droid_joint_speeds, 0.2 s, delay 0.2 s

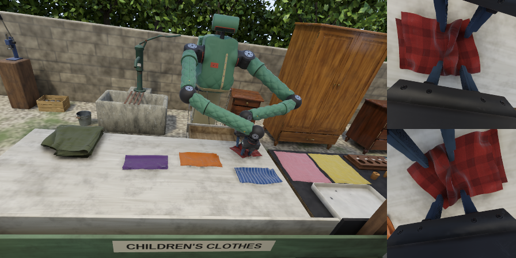R joints 70 8 -90 68 86 -87 -120, 800 135 820, -27 0 -96, 0 100 0, 42. L joints 60 42 -84 111 49 -80 71, 715 127 828, 25 0 -97, 0 -100 0, 42. Torso joints 763. Base. Camera 1838 -406 1565, -86 14 -48, 9 99 12

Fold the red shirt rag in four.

[0.00, -0.01, 0.00, -0.01, 0.01, -0.01, -0.01, 0.69, 0.00, 0.00, 0.00, 0.00, 0.00, 0.00, 0.00, 0.69, 0.000, 0.000, 0.000, 0.00]
